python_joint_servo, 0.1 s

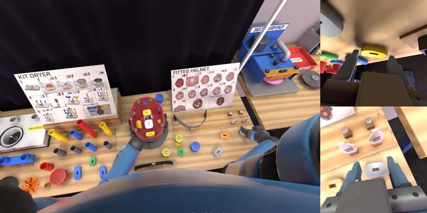R joints 68 6 67 40 -56 -76, 355 -583 64, 63 -12 -77, -19 -98 0, 59. L joints -30 -7 74 -19 -103 -27, 242 202 27, -33 55 -77, -86 -51 0, 65. Torso joints 837. Base. Head -8 61. Camera 95 -9 965, 48 -7 -88, -14 -99 0
right.servo_j([1.192, 0.100, 1.176, 0.701, -0.985, -1.318])
right.gripper.move(0.059)
left.servo_j([-0.526, -0.116, 1.286, -0.326, -1.792, -0.474])
left.gripper.move(0.065)
torso.move(0.837)
base.move(0.000, 0.000, 0.000)
head.move(-0.140, 1.068)

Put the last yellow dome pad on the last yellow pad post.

right.servo_j([1.192, 0.100, 1.175, 0.701, -0.984, -1.318])
left.servo_j([-0.525, -0.115, 1.283, -0.326, -1.791, -0.474])
left.gripper.move(0.025)
head.move(-0.139, 1.068)
